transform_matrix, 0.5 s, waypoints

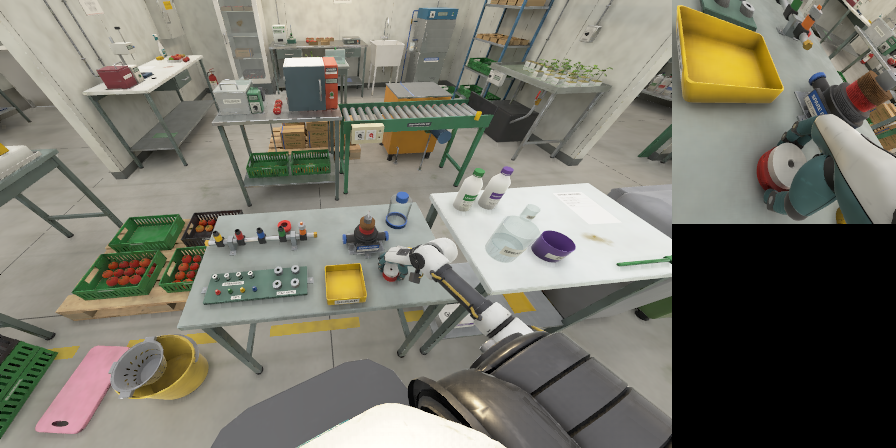R 389 -378 -13, 0 0 -100, 88 48 0, 49, tips 15 16 124, 24 80 126, 6 80 125, -10 42 56, -22 42 51. Base. Head -22 46. Camera 64 -36 685, 64 -26 -72, -38 -93 0
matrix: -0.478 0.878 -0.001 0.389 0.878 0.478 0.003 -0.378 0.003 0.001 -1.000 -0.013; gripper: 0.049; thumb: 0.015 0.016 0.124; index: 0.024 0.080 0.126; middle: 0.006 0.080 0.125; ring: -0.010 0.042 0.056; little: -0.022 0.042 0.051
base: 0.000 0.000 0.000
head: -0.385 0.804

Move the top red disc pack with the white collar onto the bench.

matrix: -0.498 0.867 0.000 0.390 0.867 0.498 0.005 -0.378 0.005 0.002 -1.000 -0.003; gripper: 0.058; thumb: 0.015 0.010 0.125; index: 0.024 0.085 0.126; middle: 0.006 0.085 0.125; little: -0.022 0.041 0.052
